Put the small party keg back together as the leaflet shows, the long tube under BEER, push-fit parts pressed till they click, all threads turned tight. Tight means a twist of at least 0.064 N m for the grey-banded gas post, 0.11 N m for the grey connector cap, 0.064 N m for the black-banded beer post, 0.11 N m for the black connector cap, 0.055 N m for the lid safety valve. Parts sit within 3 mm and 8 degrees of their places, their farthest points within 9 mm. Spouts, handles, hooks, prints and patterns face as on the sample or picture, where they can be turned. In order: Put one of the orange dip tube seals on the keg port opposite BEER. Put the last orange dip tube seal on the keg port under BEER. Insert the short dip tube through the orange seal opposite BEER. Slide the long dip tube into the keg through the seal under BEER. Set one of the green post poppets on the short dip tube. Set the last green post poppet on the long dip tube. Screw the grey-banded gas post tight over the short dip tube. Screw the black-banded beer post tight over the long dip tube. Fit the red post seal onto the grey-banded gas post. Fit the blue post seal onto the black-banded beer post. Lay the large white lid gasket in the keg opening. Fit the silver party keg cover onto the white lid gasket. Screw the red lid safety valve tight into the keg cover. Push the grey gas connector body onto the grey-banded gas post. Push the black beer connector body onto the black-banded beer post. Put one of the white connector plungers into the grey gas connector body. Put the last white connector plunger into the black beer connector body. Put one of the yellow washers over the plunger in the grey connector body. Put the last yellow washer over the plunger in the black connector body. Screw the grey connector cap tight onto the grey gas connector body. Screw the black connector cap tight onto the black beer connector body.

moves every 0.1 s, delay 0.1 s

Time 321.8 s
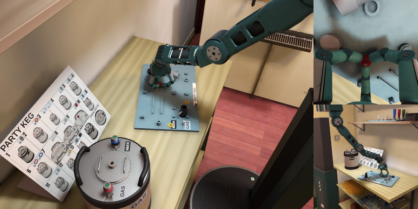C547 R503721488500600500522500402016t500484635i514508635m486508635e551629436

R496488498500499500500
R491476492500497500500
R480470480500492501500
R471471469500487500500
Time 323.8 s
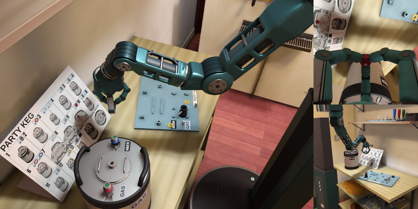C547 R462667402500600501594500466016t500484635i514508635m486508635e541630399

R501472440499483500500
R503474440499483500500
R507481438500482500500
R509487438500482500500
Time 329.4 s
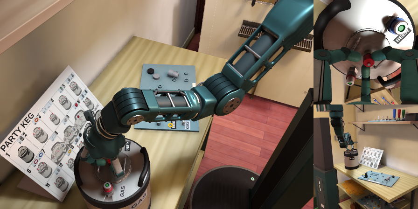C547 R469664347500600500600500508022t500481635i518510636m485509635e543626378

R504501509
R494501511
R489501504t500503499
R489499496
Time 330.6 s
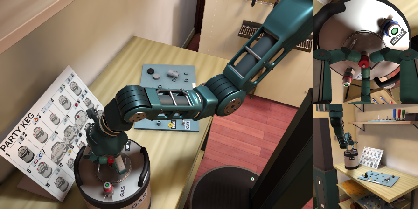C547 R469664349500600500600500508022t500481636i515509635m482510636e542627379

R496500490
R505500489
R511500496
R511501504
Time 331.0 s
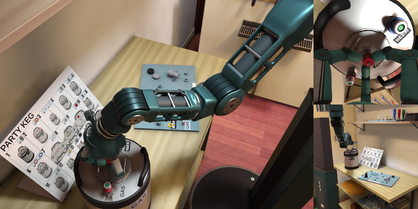C547 R470664347500600500600500508022t500482636i518510636m484509635e543626378

R503501510i497498499
R494501512t500501499
R489501505t500502499i500500501
R489500495i500500501m501500500
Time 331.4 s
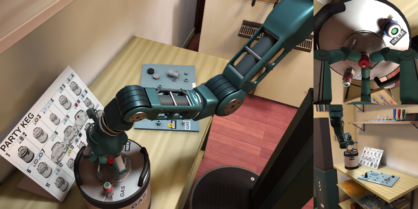C547 R469664349500600500600500508022t500481635i515509635m482511636e542627379

R496500489500500500500
R505500489i500500499m503498498
R511500496m502499499
R512501504
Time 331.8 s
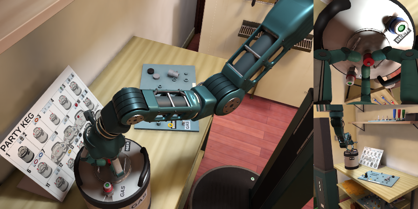C547 R470664347500600500600500508022t500481635i518511636m484509635e543626378

R504500510i496498498
R494501512i499499499
R489501505m499500500
R488500495i500500501
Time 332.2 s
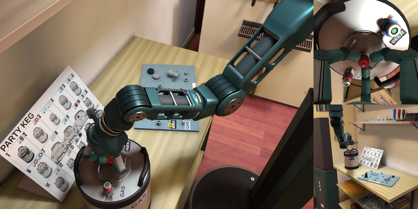C547 R469664349500600500600500508022t500481635i515509635m482510636e542627379

R496500489
R505501489m503498499
R511501496i498499499
R512501504
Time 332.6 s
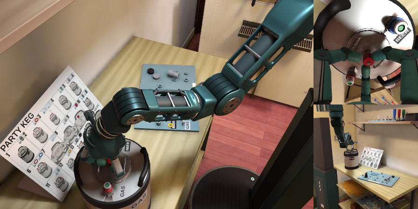C547 R470664347500600500600500508022t500481635i518510636m484509635e543626378

R504501510i497498498
R494501511i499499499
R489501505m499500500
R488499496
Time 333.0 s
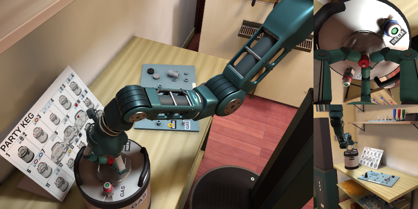C547 R469664349500600500600500508022t500481635i515509635m482510636e542627379

R495500495
R503501497m503498499
R505500499i499500500m503498499
R504500500
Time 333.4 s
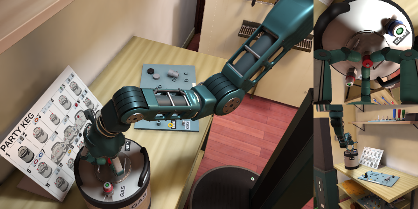C547 R469664348500600500600500508021t500481635i516509635m484509635e542626378

Rm502499499
Rm502499499
Rm502499499
R501500500
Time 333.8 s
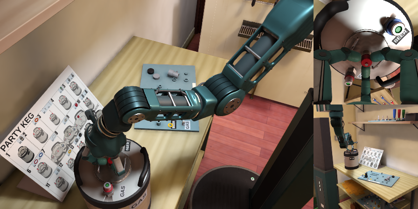C547 R469664348500600500600500508021t500481635i516509635m484509635e543626378

R505500500
R507500501
R503500506
R495500509m499500500
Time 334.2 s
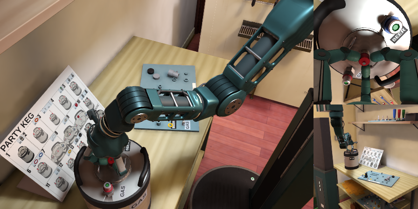C547 R470664349500600500600500508021t500479636i516509635m486508635e544627379

R490500503
R489500495
R495500490
R504500489
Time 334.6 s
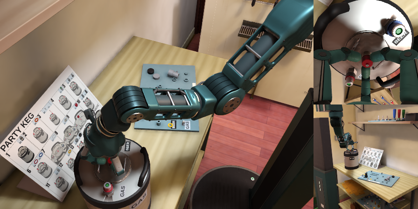C547 R468664348500600501600500508022t500481635i517510636m483510635e541625378

R510500496
R512500504
R503501510i497498499
R494501512
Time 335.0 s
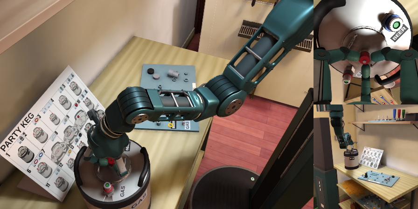C547 R471664348500600500600500508022t500478636i516509635m484509635e544628379

R489501505
R489499495t500502499i501500500
R495500489t500501500
R504500488
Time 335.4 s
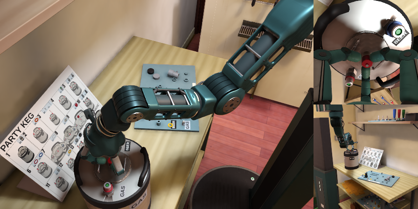C547 R468664348500600500600500508022t500482635i517510636m483510635e541625378

R510500496t500499500
R512500504t500499500i496498499
R503500511
R494501512
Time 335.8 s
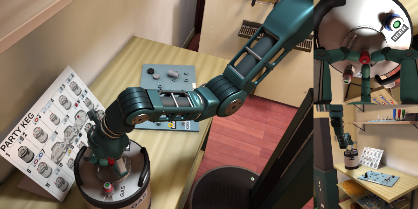C547 R471664348500600500600500508022t500478636i516509635m484509635e544628379

R489501505t500504499
R489499495
R495500489t500501500i501500500
R504501488t500499500
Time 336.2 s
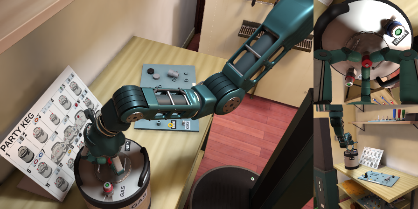C547 R468664348500600500600500508022t500482635i517510636m483510635e541625378

R510500495t500499500
R512500504i497498499
R503500510i496498499
R494501512i498499499
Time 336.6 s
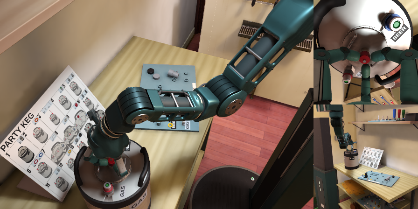C547 R471664348500600500600500508022t500478636i516509635m484509635e544628379

R489501505t500504499
R489499496i501500500
R495500495t500501500
R503500497t500499500
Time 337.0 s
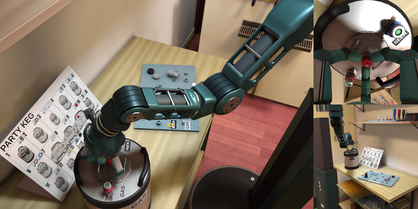C547 R468664348500600500600499508022t500482635i516509635m483510636e541626378

R505500499t500499500m503498499
hold
hold
hold
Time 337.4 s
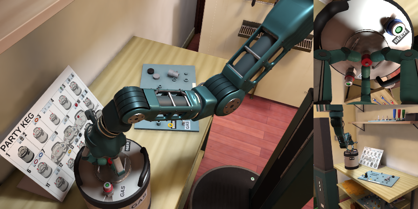C547 R469664348500600500600500508021t500481636i516509635m484509635e543627378

R505500500i499499500
R507500502
R502500506
R495500509m499500500
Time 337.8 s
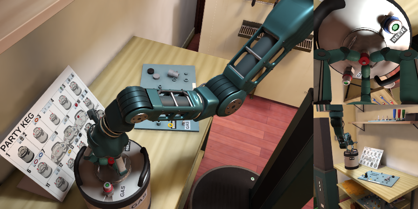C547 R470664349500600500600500508021t500479636i515509635m485508635e544628379

R490500503t500503499
R489500495
R495500489
R504501489t500499500
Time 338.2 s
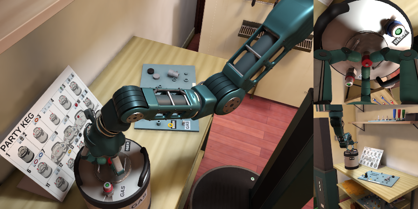C547 R468664348500600501600500508022t500482635i517510636m483510636e541625378

R510500496t500499500
R512501503
R505500504
R496500502t500502500
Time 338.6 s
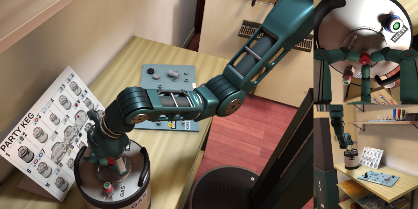C547 R471664348500600500600500508022t500478636i516509635m484509635e544628379

R494500502
Rt500503499
R498500501
Rt500500499
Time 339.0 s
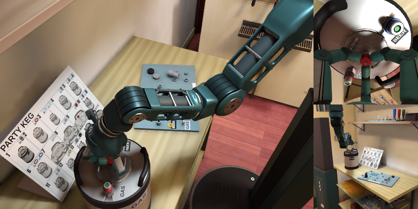C547 R469664348500600500600500508020t500482635i516509635m484509635e543627378

Rt500502501i499499501m499501501
Rt500504501i501501501
R500500500500501500500
R500501500500502500500t500500499i498499499m501499500
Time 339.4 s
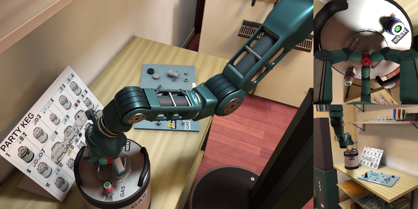C547 R469664348500600500600500508020t500484637i517510636m483510636e542626378

R500501500500506500500t500501498i495497497m504498498
R501500500500526500500t500502498i494497497m505497497
R501500500500544500500t500501499i496498498m503498498
R500500499500536500500t500502499
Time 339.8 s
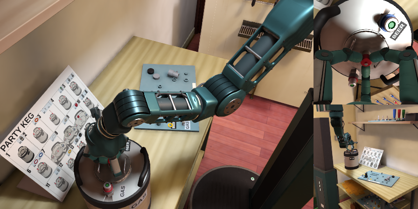C547 R469664348500600500597500475017t500484635i515508635m485509635e541624375

Rm504498498
R500499500t500503499i496497498
R500499500501500500500t500503498i495497497m505497497
hold
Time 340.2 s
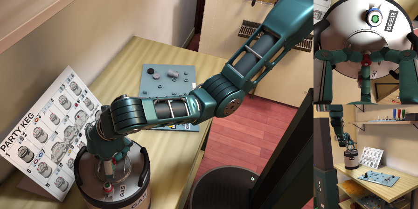C547 R469664348500600500593500462017t500484635i515509636m485509635e541623374

Ri495496497
hold
Rm505497497
Rm505496497
R501499499
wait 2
R501499500500504500500t500504498i493495495m506496495
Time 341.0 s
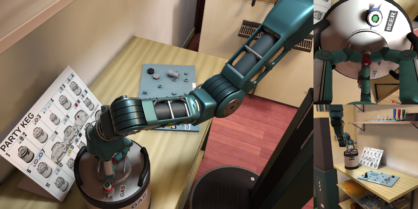C547 R469664348500600500593500463017t500484635i515509636m485508635e541623374

R501499500500509500500t500506496i490493493m509494493
R501499500500517500500i490493493m509493493
R500499499500522501500i490493493m509493493
R500499499500517501500i490493493m509493493
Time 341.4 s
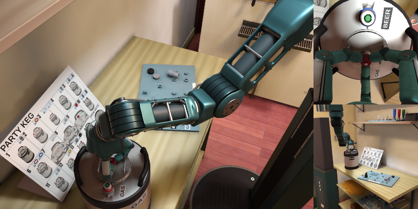C547 R469664348500600500583500445016t500484635i515508636m485508635e539621372

Ri490493493m509493493
Ri490493493m509493493
Ri490493493m508493493
Rt500505498i493495495m506495495
Rt500502499i497498498m502498498
Rt500499500i501500500m499500500
Rt500499500m499501500
Rt500498500i501501500m498501500
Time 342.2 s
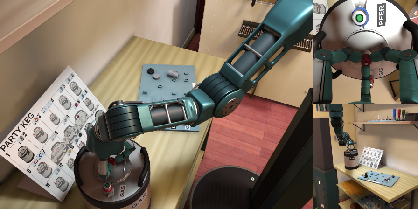C547 R469664348500600500580500440019t500483636i516509636m485509636e539620371

Rt500498500i502501500m498501500
Rt500495500i504502500m496502500
Rt500495500i504502500
Rm497502501
hold
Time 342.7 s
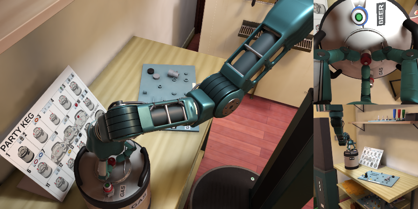C547 R469664348500600500580500440028t500477636i520511636m481511636e539620371

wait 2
R500498500
R500488500
R500477500
R500470501
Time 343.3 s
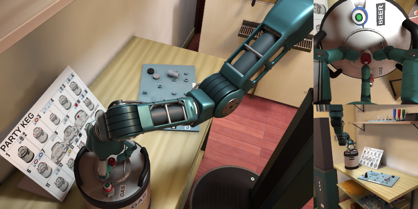C547 R469661348500600500580500440030t500477636i521512636m480512636e538619371

R501471501
R500481500
R500492500
R500500500500500499500
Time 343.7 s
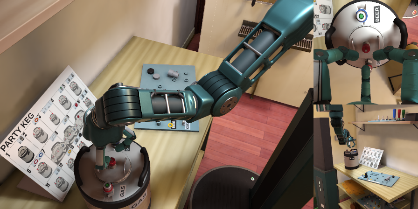C547 R469651348499600500580500440030t500477636i521512636m480512636e536617370

hold
R500500500
Rt500499501i500500501
Rt500493507i506503507m493504507
Rt500478515i522513516m477513516
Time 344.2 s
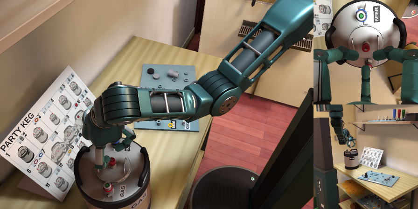C547 R469651348500600500580500439032t500476637i521512637m480512637e536617370

Rt500457516i537521516m463522516
Rt500454509i543525508m457525508
Rt500465501i529517501m471516501
Rt500481498i516510498m483510498
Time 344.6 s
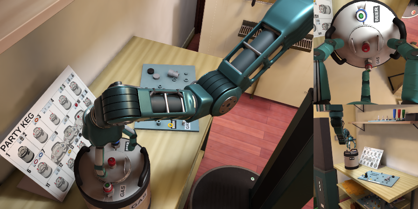C547 R469651348500600500580500440128t500428655i563536655m437536655e536617370

Ri506504498m494504498
hold
hold
R497494507499503500500t500506500i498499500m502499500
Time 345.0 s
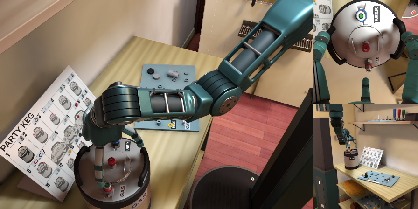C547 R469651348500600500580500440148t500416653i573542653m427542652e536617370

R494489517498508500500t500513500i493496500m507496500
R490492533497515500500i490494500m511494500
R487501545495520499500t500509500i490494500m510494500
R486507556494525499500t500505500i491495500m510494500
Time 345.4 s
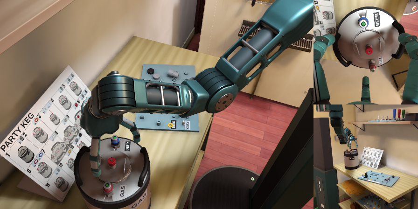C547 R466649357500600497570498429129t500428653i564537653m437537653e532616375

R487509561493527500500t500504500i490495500m510494500
R491512562494528501500t500504500i490494500m510494500
R493514562494527501500t500506500i491495500m510494500
R497515562494527501500t500508500i490494500m510494500
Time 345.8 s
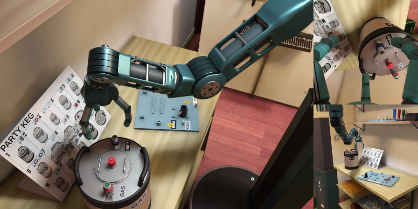C547 R461653381497599488539490408107t500434653i552530653m449530653e529618389

R499515561494527501500t500508500i490494500m510494500
R502516561494528501500t500508500i490494500m510494500
R505516561494528502500t500508500i490494500m510494500
R509516562494528502500t500508500i489494500m510494500
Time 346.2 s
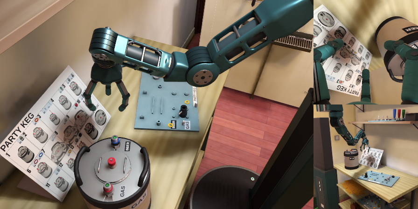C547 R460659406489598481501481402082t500445653i540523653m461523653e530620404

R512515560494527503500t500509500i495497500m505497500
R515516559494527503500t500512500i495497500m504498500
R517515558495527503500t500512500
R519515557495528503500t500502499i495497499m504497499
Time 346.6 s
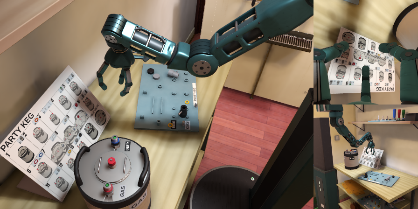C547 R465666431477595478465471411061t500458653i532519653m468518653e535624417

R522515556495528503500t500506498i490494497m510494497
R525516555495527504500t500502499i498499499m501499499
R527516553495527504500t500509499i494497498m506497498
R530515551495528504500t500502501i505503502m495503502
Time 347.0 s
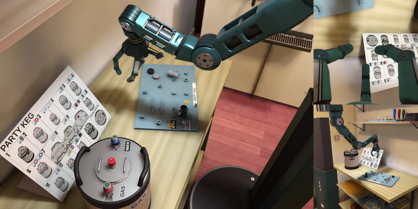C547 R473672454465592482436463433048t500463652i526515651m474515651e542627427

R532515550495528504500t500500501
R535515548496527505500
R537515546496527505500i502501500m498501500
R539515544496527505500
